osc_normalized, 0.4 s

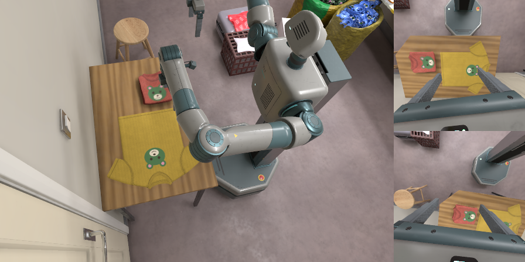R 335 -462 398, 0 0 -100, 0 100 0, 128. L 536 -62 399, 0 0 -100, -14 99 0, 113. Base. Camera 654 552 1387, -17 -39 -90, -97 24 8

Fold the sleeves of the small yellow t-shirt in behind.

[0.000, 0.000, 0.000, 0.000, 0.000, 0.000, -1.00, 0.174, 0.210, -0.258, -0.001, -0.009, 0.319, -0.63, 0.000, 0.000, 0.000]
